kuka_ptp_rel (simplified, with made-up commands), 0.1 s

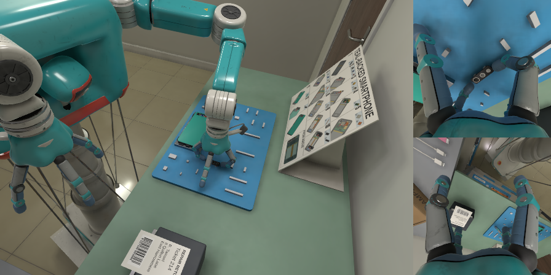R joints 88 54 -61 121 104 -97 -3, 356 -150 223, 0 0 -100, 0 100 0, 126, tips 0 -73 123, 72 0 123, 0 72 123, -72 0 123. L joints 76 50 -85 99 -96 71 81, 459 191 17, 1 -3 -100, 96 28 0, 47, tips 0 30 111, 95 0 110, 0 -30 111, -96 0 109. Torso joints 461. Camera 692 -221 592, -38 60 -70, 81 59 6

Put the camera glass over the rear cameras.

L: GRIP(46.0)
L: SET_thumb({thumb_x 0.0, thumb_y -1.0, thumb_z 0.0})
L: SET_middle({middle_x 0.0, middle_y 1.4, middle_z 0.2})
